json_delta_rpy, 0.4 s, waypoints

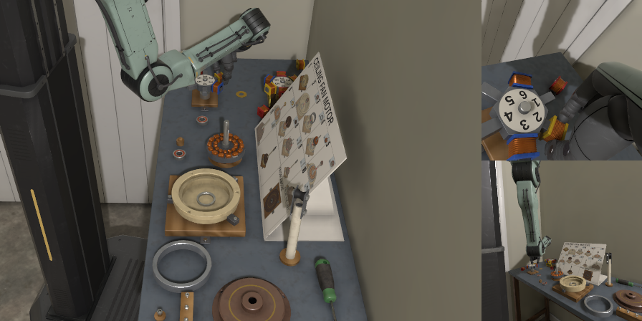R 253 406 70, -2 -1 -100, -63 78 1, 11, tips 20 35 149, 21 76 150, 8 54 76, -13 51 68. Base. Camera 506 -1028 1019, -9 74 -66, 98 17 5

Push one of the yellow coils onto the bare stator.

{"arm": {"position": {"x": -7.9, "y": -6.9, "z": 0.1}, "grip": 0.00, "thumb": {"thumb_x": 2.3, "thumb_y": 16.9, "thumb_z": -4.4}, "index": {"index_x": 1.6, "index_y": -17.1, "index_z": -5.2}, "middle": {"middle_x": 0.0, "middle_y": 0.1, "middle_z": 0.1}, "ring": {"ring_x": 0.0, "ring_y": 0.0, "ring_z": -0.1}}}
